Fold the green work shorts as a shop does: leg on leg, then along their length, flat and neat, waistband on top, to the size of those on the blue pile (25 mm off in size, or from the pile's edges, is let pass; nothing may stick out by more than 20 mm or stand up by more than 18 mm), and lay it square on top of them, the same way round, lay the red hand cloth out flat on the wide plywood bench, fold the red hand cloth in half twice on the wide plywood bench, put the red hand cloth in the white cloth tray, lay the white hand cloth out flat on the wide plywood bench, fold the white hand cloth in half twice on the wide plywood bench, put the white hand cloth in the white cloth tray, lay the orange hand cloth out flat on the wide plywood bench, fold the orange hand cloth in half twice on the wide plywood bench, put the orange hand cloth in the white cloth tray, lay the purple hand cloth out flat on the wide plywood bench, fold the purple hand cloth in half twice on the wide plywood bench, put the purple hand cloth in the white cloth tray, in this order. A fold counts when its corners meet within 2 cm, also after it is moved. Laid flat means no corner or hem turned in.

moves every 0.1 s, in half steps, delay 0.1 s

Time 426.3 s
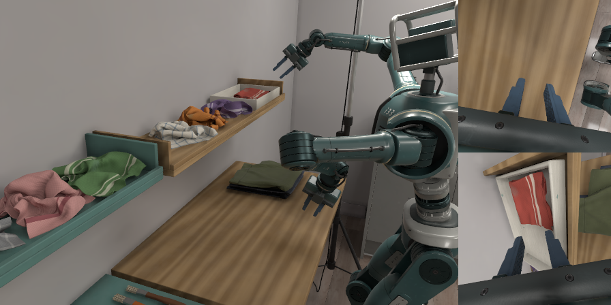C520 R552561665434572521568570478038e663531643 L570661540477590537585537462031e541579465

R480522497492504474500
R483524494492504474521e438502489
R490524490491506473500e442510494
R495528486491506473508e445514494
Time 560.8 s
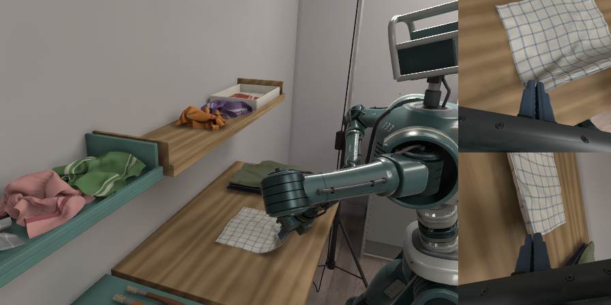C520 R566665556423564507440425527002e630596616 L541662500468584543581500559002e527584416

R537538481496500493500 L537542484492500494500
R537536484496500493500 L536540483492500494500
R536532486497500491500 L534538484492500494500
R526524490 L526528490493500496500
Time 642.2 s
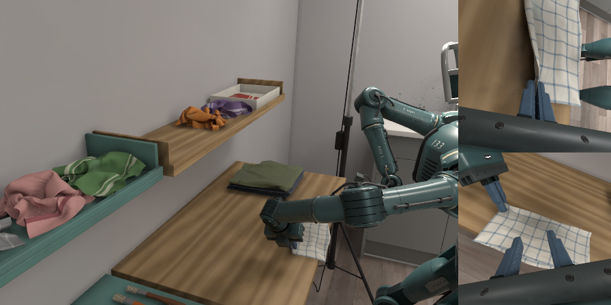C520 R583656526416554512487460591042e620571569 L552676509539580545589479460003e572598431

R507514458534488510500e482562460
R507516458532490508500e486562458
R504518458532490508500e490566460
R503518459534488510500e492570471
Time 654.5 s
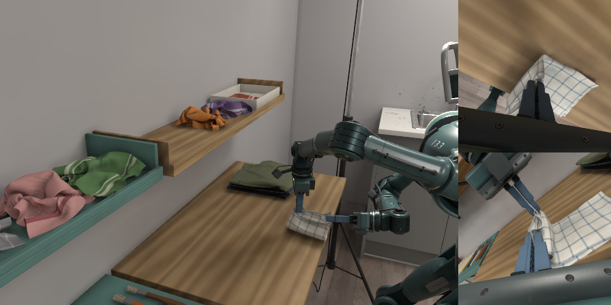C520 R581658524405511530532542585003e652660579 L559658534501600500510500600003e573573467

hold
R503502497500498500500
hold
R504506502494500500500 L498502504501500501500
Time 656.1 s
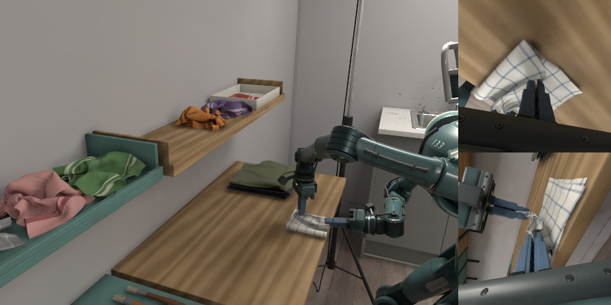C520 R585670541408514537530587540003e667665587 L565669550500600500486500599003e575580483

R511514541471510510500 L510512540500486500500
R513512543477510508500 L511512541501486501500
R514510544481510506500 L511512541501488501500
R513508543483508505500 L511508541500490500500
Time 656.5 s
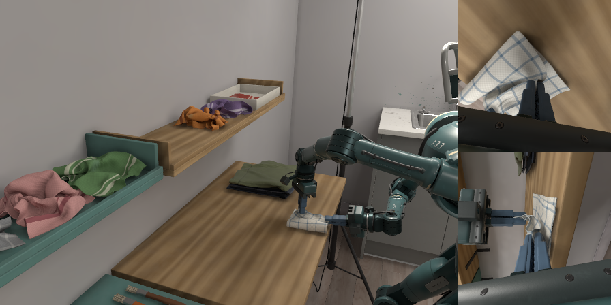C520 R588673550410516540526595520003e674665592 L567672560499600500476500597003e579584492

R511508541484508504500 L510506537500490500500
R510506531489506502500 L508506529500492500500
R508502520494504503500e507492516 L505504517500496500500
R503500509497502503500 L503500509
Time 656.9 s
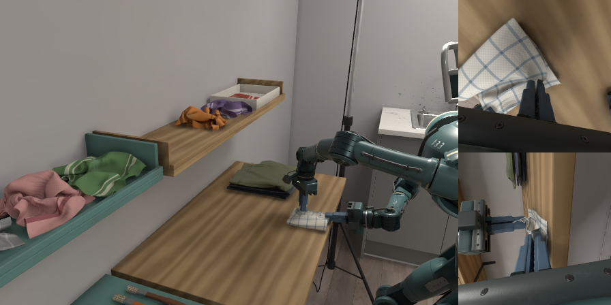C520 R590674558412518543524597509003e679664597 L569673567500600500470500595003e582589499

R500500503
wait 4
L499500499
hold
hold
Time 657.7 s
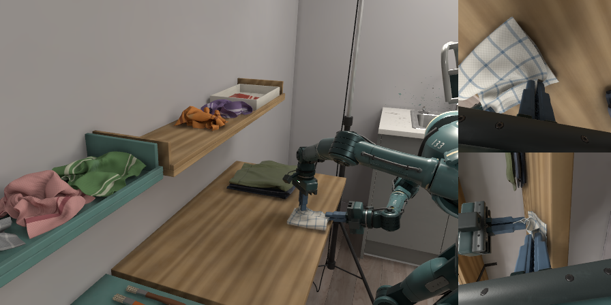C520 R590674559412517544523597508003e679663598 L569673567499600500470500595003e583589500

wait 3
R500502500 L497504500500498500500
R499504501497502500500 L496506498
R499504501496502501500 L497506497
R501502501494502503500 L497506497501498499510
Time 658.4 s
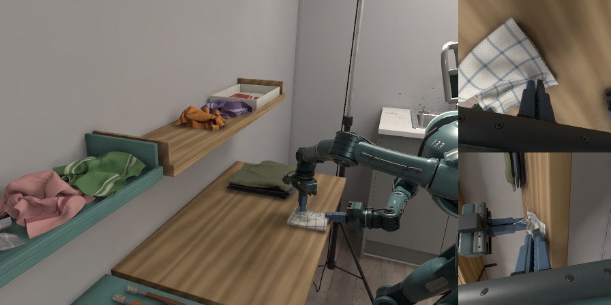C520 R590675559412518544523597507003e679663597 L569674567499600500469500595003e583589500

R501502501 L499502499501498499508
L500498500500500500507
hold
L500498500
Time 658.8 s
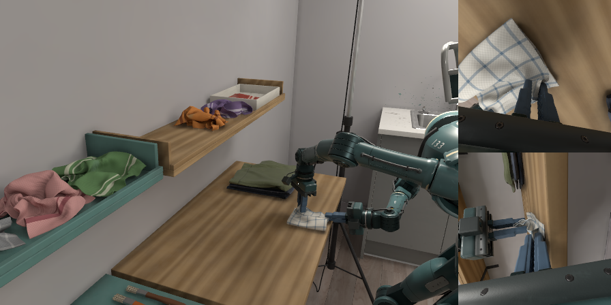C520 R590675559412517544522598505003e680663597 L569674567500600500469500595015e582590499

L500498500
hold
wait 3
L500494500500500500503
L501488499500500500505
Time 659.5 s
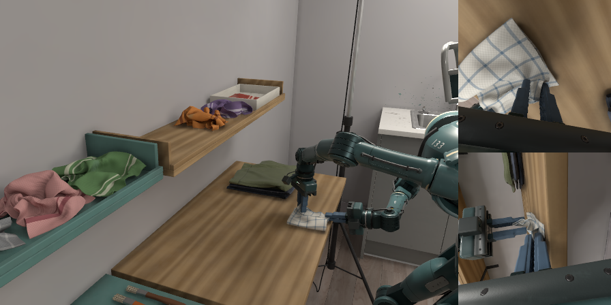C520 R590675559412517544522598505003e680663597 L569674567500600500469500595016e583589499

L500478497
L500472494499500499506
L502472490499496499500
L500474489500492500512
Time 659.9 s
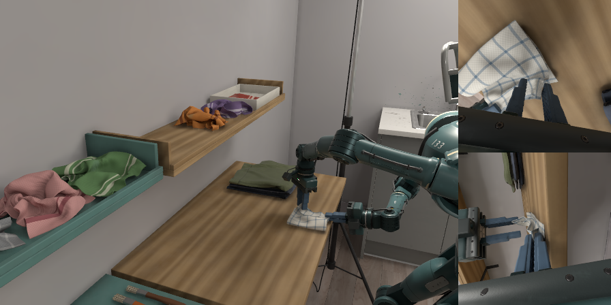C520 R590675559412517544522598505003e680663597 L569670566500600500469500595027e582586498

L501476483500482500500
L501480477500472500515e496468481
L498482469500466500500
L496482463499466499515
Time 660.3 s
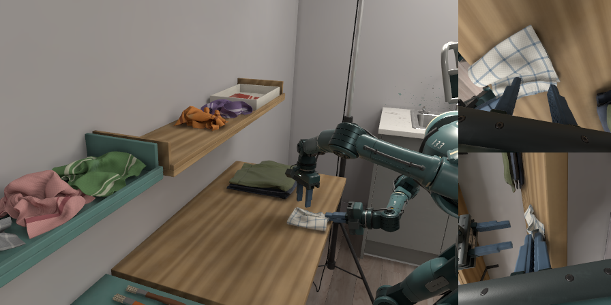C520 R590675559412517544522598505003e680663597 L569664562500600500456500590048e581580494

L497484459499468499500
L497486453500468500514
L497488448500468500500
L497492448500472500506
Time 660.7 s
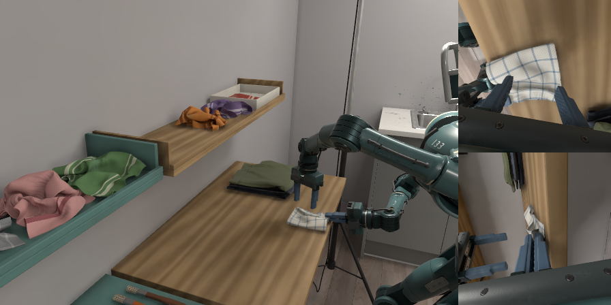C520 R590675559412517544522598505003e680664597 L568661553500600500435500576071e579573486

L497496459499478499500
L497498473499486499500
L499500487
hold
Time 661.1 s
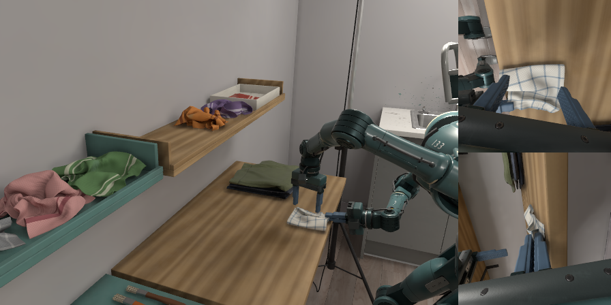C520 R590675559412517544522598505003e680663597 L568659544501600500423500563077e578569479

hold
hold
L503504506500496500500
L505508514500492500503
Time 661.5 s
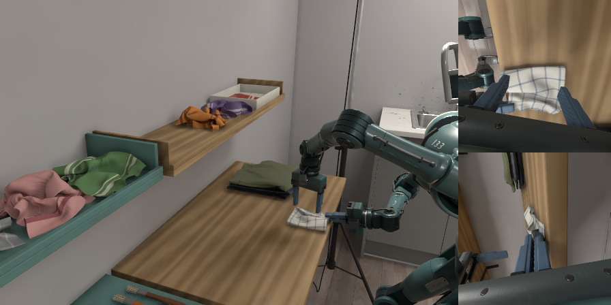C520 R590675559412517544522598505003e680664597 L568660544501600500422500563077e578568479

L511516523499486501500
L515524530500480500505
L513526529501476501500
L511524520501478501500
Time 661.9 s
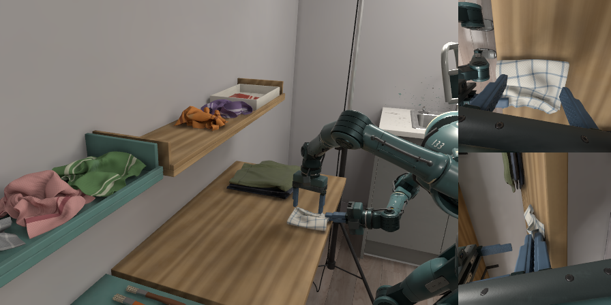C520 R590675559412517544522598505003e680664597 L570664549500600500415500553083e579571484

L505522509500484500500
L500520500500492500500
L497520494
L497518491
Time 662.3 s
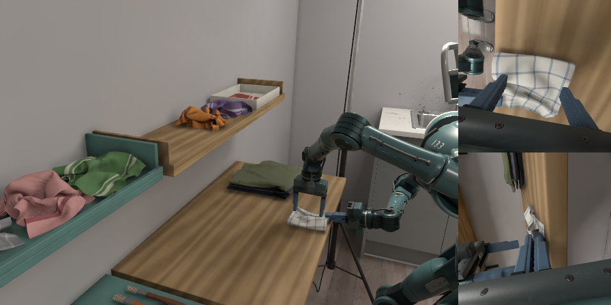C520 R590675559412517544522598505003e680664597 L571668551500600500410500544083e580573488

L496516490
L495516489
L495514489
L495512491
